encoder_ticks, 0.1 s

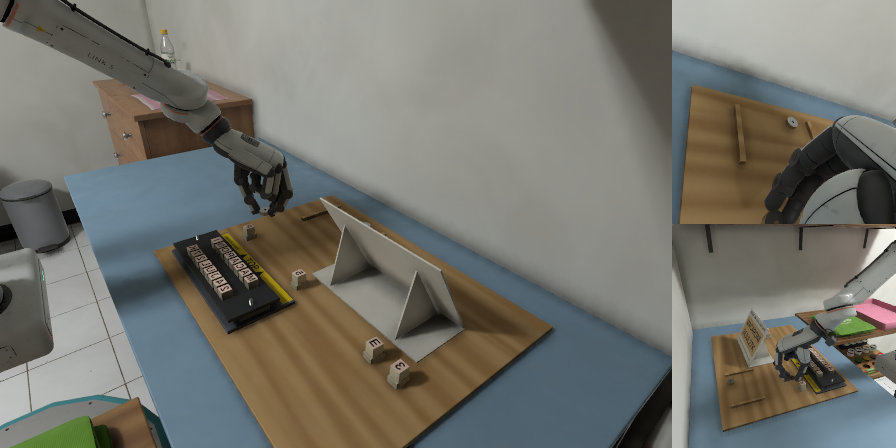R joints -3 11 115 -55 35 63, 646 -33 83, 1 0 -100, 83 -55 1, 18, tips 22 43 177, 33 84 178, 9 82 178, -14 61 79, -31 59 72. Torso joints 424. Base. Camera 295 -808 511, 51 71 -49, 82 -58 0
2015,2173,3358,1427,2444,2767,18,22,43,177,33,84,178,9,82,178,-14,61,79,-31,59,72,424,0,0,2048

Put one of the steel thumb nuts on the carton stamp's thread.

1989,2081,3474,1392,2460,2831,3,22,59,173,32,77,176,8,74,175,-15,61,79,-31,59,72,424,0,0,2048
